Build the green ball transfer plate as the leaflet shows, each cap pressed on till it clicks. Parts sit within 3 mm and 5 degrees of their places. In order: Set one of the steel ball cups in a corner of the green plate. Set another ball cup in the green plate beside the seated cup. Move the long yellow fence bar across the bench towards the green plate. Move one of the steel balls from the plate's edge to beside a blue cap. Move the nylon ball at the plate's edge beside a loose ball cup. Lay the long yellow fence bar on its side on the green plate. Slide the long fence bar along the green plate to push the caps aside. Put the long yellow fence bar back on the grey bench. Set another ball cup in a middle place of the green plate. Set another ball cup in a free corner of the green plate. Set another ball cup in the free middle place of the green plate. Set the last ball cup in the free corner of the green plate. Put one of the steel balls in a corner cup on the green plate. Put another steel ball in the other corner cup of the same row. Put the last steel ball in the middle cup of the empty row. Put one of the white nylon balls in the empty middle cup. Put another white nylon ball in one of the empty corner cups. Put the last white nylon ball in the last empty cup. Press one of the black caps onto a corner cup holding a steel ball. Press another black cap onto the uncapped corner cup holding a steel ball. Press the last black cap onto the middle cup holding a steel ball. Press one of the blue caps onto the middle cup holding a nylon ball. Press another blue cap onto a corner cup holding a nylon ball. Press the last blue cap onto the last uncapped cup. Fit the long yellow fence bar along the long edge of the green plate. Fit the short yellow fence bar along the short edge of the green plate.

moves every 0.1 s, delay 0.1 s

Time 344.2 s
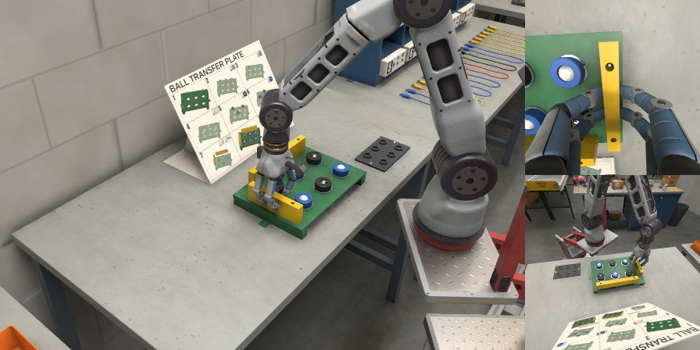C535 R509700512500600500435500424018t519482646i518516647m482517646r482483647e576572507

Rt500493500i500509500m500507500r500493500
Rt500488500i500511500m500510500r500487499
Rt500488501i500513501m500512501r500486500
Rt500488501i500512500m500513501r500487500
Rt500489500i500512500m500513500r500489500
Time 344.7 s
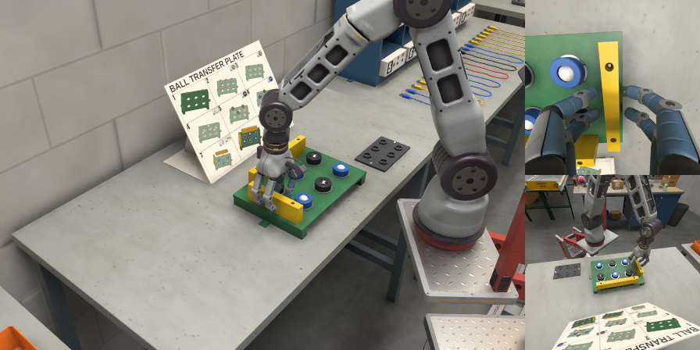C535 R509700512500600500435500424045t519469646i518530647m482530646r482469646e576572507

Rt500489500i500512500m500513500r500489500
Rt500492500i500510500r500491500
Ri500506500
hold
hold
